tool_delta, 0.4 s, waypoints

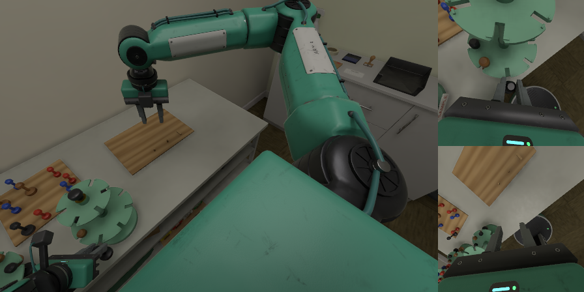R -205 377 415, -11 99 -1, 97 11 20, 39. L -335 559 90, -1 82 57, 100 0 2, 22. Base. Camera 683, 0 78 63, 100 0 0

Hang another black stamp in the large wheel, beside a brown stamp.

R500500500 L528483522498500502495 B500500500
